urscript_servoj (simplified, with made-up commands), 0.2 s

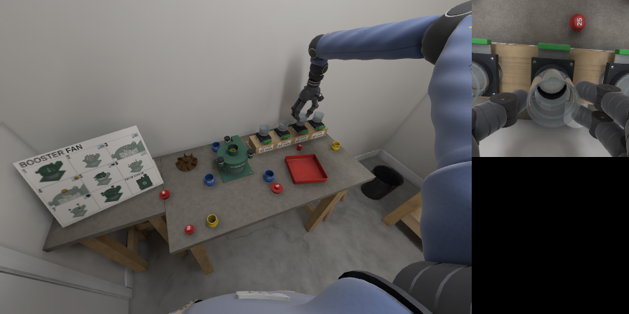R joints 108 40 -131 65 -69 24 13, 931 -533 964, 1 1 -100, -20 98 0, 47, tips 0 -34 176, 15 36 178, -15 35 178. Torso joints 720. Base. Camera 137 -20 1536, 68 -11 -73, -16 -99 0
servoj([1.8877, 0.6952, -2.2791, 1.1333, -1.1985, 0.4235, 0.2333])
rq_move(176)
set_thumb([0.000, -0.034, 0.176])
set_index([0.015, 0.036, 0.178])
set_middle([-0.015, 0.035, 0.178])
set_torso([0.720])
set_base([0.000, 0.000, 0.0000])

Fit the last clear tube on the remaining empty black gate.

servoj([1.8576, 0.7072, -2.2256, 1.1224, -1.2271, 0.3913, 0.2132])
rq_move(201)
set_thumb([0.000, -0.016, 0.171])
set_index([0.015, 0.020, 0.174])
set_middle([-0.015, 0.020, 0.175])
set_base([0.000, 0.000, 0.0001])
